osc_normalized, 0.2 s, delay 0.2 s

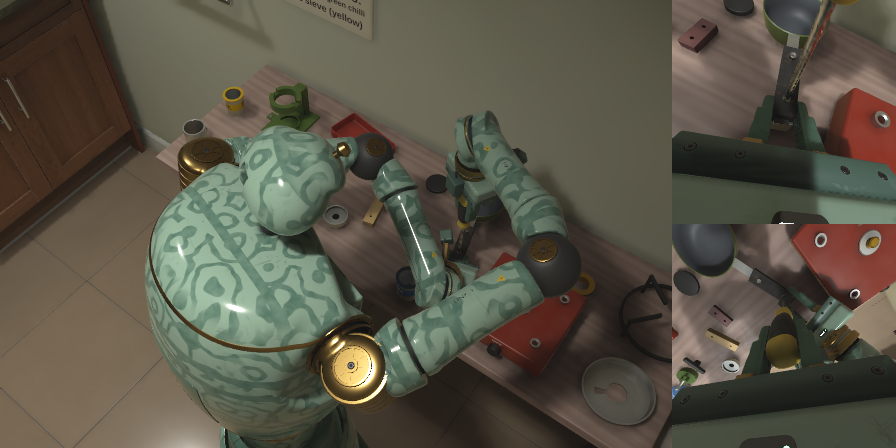R 466 -28 214, 1 1 -100, -20 -98 -1, 28. L 458 -35 53, 67 43 -61, 54 -84 0, 25. Base. Camera -176 -598 1308, 31 51 -81, 83 -56 -4

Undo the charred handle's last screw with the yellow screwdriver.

[0.005, -0.001, 0.000, -0.006, 0.009, 0.651, 0.99, 0.000, 0.000, 0.000, 0.000, 0.000, 0.000, 1.00, 0.000, 0.000, 0.000]
